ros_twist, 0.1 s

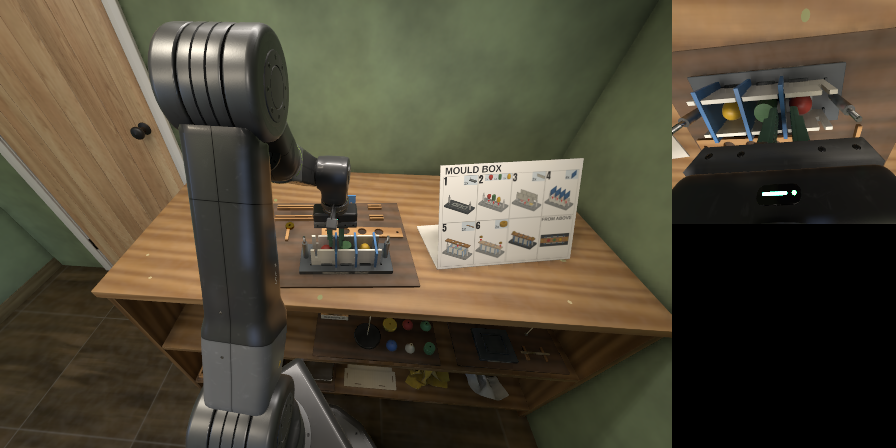R 344 -352 939, 0 -1 -100, 56 83 -1, 17. Base. Head -34 42. Camera -100 -49 1489, 61 -42 -67, -57 -82 0

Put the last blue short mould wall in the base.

twist: {linear: {x: 0.000, y: -0.002, z: 0.061}, angular: {x: 0.00, y: 0.00, z: 0.00}}
gripper: {position: 0.017}
cmd_vel: {linear: {x: 0.000, y: 0.000}, angular: {z: 0.00}}
head: {pan: 0.00, tilt: 0.00}
